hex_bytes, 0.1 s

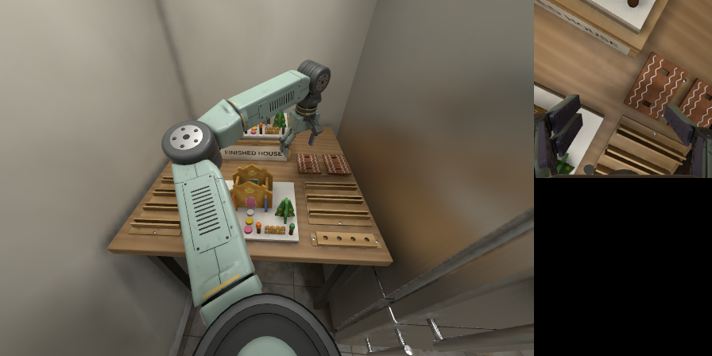R 115 371 564, -3 99 14, 90 -3 43, 106. Base. Head 0 43. Camera 503, 0 68 73, 100 0 0

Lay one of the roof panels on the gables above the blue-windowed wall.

82A8BE87D7D882F95A1D6800800800800800
